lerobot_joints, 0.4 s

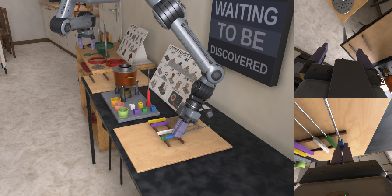R joints -5 65 -41 54 -67 -4 -103, 51 -629 54, -48 10 -87, -22 -98 0, 10. L joints -35 -11 33 130 64 -102 -66, 100 429 196, 0 0 -100, 50 -87 0, 94. Torso joints 583. Base. Camera -572 -1331 633, 51 76 -41, 83 -56 1
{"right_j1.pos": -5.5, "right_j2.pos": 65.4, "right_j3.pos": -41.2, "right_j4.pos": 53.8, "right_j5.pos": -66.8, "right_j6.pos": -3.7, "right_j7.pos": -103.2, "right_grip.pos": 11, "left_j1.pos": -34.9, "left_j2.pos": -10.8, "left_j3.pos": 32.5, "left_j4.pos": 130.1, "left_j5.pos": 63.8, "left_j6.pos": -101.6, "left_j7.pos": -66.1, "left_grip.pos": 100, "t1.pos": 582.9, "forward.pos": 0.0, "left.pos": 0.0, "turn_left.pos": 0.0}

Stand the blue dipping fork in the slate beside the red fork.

{"right_j1.pos": -29.4, "right_j2.pos": 82.9, "right_j3.pos": -39.6, "right_j4.pos": 88.0, "right_j5.pos": -34.1, "right_j6.pos": -0.9, "right_j7.pos": -80.4, "right_grip.pos": 6, "left_j1.pos": -34.9, "left_j2.pos": -10.7, "left_j3.pos": 32.5, "left_j4.pos": 130.1, "left_j5.pos": 63.9, "left_j6.pos": -101.5, "left_j7.pos": -66.2, "left_grip.pos": 100, "t1.pos": 583.0, "forward.pos": 0.0, "left.pos": 0.1, "turn_left.pos": 0.0}
